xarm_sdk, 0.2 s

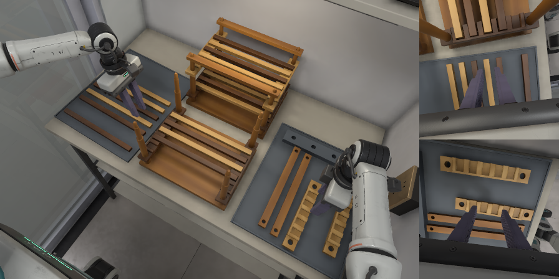R 579 -410 97, 0 0 -100, -100 1 0, 53. L 582 194 94, -1 -21 -98, -100 4 0, 24. Base. Camera 196 -247 846, 46 22 -86, 49 -87 4
right.set_servo_cartesian([578.6, -409.8, 96.9, 179.9, -0.2, -90.4])
right.set_gripper_position(351)
left.set_servo_cartesian([582.1, 193.9, 94.2, -179.9, -12.2, -92.2])
left.set_gripper_position(158)
base.move(0.0, 0.0, 0.0)

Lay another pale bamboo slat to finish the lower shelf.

right.set_servo_cartesian([578.7, -409.7, 97.3, 179.9, -0.2, -90.4])
left.set_servo_cartesian([588.1, 228.4, 69.2, -179.8, -12.1, -92.2])
left.set_gripper_position(156)
